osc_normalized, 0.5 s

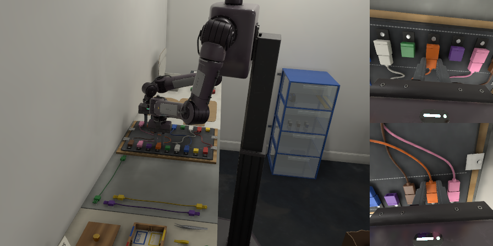R 471 -194 35, -1 0 -100, 99 15 0, 21. L 349 -6 36, 0 -1 -100, 99 14 0, 21. Base. Camera -108 1446 852, 20 -89 -42, -97 -25 6

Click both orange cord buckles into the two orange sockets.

[0.000, -0.019, -0.001, 0.003, -0.004, 0.000, 0.43, -0.003, 0.023, -0.001, -0.007, 0.001, 0.002, 0.43, 0.000, 0.000, 0.000]
